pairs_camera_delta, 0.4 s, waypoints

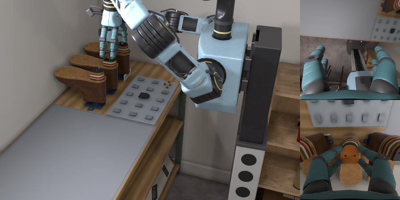R -193 -219 1987, -2 84 53, -34 50 -80, 33, tips 18 -24 131, 19 25 131, -19 29 131, -19 -28 131. L -123 -185 1414, -2 85 53, 26 -51 82, 112, tips 19 66 131, 19 -66 131, -19 -66 131, -19 66 131. Base. Camera 1088, 2 -84 -54

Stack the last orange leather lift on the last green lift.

R: position x=-1 y=+10 z=+6 rotation rx=+0.0 ry=+0.0 rz=+0.1 grip=-15 thumb thumb_x=+0 thumb_y=+7 thumb_z=-2 index index_x=-1 index_y=-12 index_z=-3 middle middle_x=-1 middle_y=-15 middle_z=-4 ring ring_x=-1 ring_y=+15 ring_z=-4 | L: position x=+0 y=+0 z=+0 | base forward=+0 left=+0 turn_left=+0.0
